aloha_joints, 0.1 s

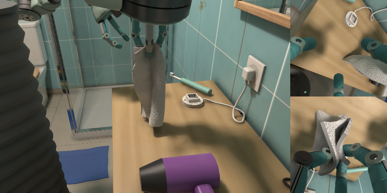R joints 56 73 -52 122 128 -124 51, 375 -386 1070, 0 0 -100, 79 62 0, 7, tips 0 -8 146, 10 6 147, -9 11 146. L joints 58 -1 -66 97 73 -91 -136, 475 -217 1056, 27 -59 -77, 31 -70 64, 75, tips 0 46 147, 40 -23 147, -40 -23 147. Torso joints 495. Camera -109 -752 1288, 67 53 -51, 61 -79 -2
[1.016, -0.025, -1.154, 1.688, 1.267, -1.585, -2.374, 0.53, 0.000, 0.046, 0.147, 0.040, -0.023, 0.147, -0.040, -0.023, 0.147, 0.984, 1.276, -0.902, 2.137, 2.238, -2.162, 0.886, 0.05, 0.000, -0.008, 0.146, 0.010, 0.006, 0.147, -0.009, 0.011, 0.146, 0.495]

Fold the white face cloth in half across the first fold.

[1.016, -0.025, -1.154, 1.689, 1.267, -1.585, -2.374, 0.53, 0.000, 0.046, 0.147, 0.040, -0.023, 0.147, -0.039, -0.023, 0.146, 0.984, 1.277, -0.902, 2.139, 2.237, -2.161, 0.887, 0.29, 0.000, 0.025, 0.121, -0.028, -0.017, 0.108, 0.025, -0.015, 0.110, 0.495]
